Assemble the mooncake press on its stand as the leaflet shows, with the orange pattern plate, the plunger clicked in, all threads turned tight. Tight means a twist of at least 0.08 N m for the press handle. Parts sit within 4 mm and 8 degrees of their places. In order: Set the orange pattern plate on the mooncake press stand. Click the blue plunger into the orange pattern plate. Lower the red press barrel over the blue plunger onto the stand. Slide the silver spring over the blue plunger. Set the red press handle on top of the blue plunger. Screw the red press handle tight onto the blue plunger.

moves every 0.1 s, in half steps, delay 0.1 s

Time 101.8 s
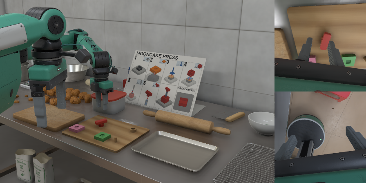C517 R448568427501600500486500401110e383529361 L462622575500600501563501423035e427557660

L495506474
hold
L498498500
hold
hold
hold
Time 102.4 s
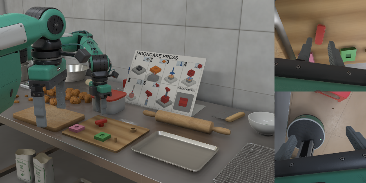C517 R448568427501600500485500401110e383529361 L462623571500600500560500420035e430558658

L498500502
hold
L498500502
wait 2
L498516500
L498532502
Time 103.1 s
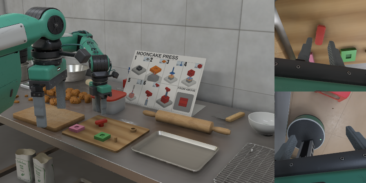C517 R448568427501600500485500401110e383529361 L462623571500600500560500420035e430559658

L498540502
L498540500
L498536500
L498526500e506502496
L498512500e504498498
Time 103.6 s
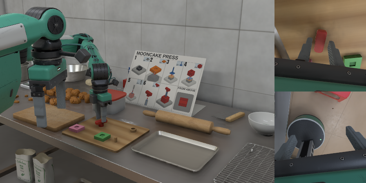C517 R448568427501600500486500401110e383529361 L461634572499600500560500420035e431562658

hold
L498500500
L498498500500500498465
hold
L498498502500500500500
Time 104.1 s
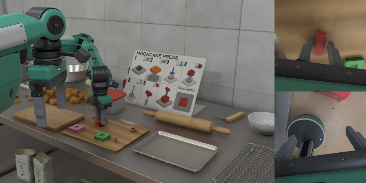C517 R448568427501600500486500401110e383529361 L461635572500600500560500420023e431562658

hold
hold
hold
L498478500
L498454500
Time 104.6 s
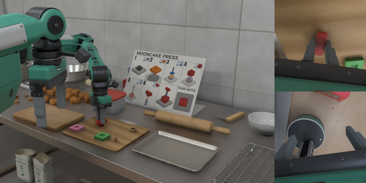C517 R448568427501600500485500401110e383529361 L461634572500600500560500420021e430561658

L498428504
L501414512500496500500
L500416540500486500500
L501430570500476500500
L502450592500468500500
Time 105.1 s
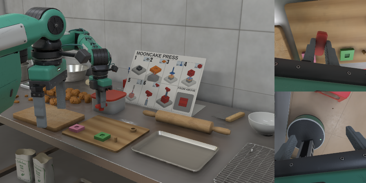C517 R448568427501600500486500401110e383529361 L462615577500600500565500424021e426556661

L504466602500464500500
L505474606500462500500
L505474606502462500500
L504474604502462500500
L504474604502462500500
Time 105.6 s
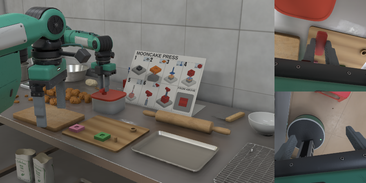C517 R448568427501600500485500401110e383529361 L463606607500600500588500453021e398554674

L505474606500462500500
L502474604500462500500
L502474604500462500500
L504474604502464500500
Re502502500 L504472604502464500500e466508503
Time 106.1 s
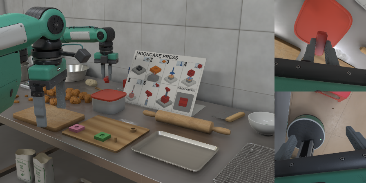C517 R448568427501600500486500401110e383529361 L464600632500600499598500483021e384553677

L504472604502462500500
L504472604502462500500
L504474604502462500500
L506476604500462500500
L510478604500462500500
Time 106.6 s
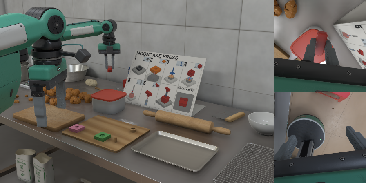C517 R448568427501600500485500401110e383530361 L466593663500600499598500521021e375554677

L518484603502462500500
L528492601502462500500
L538500598502460500500
L548508596502460498500
L556518590502462498500
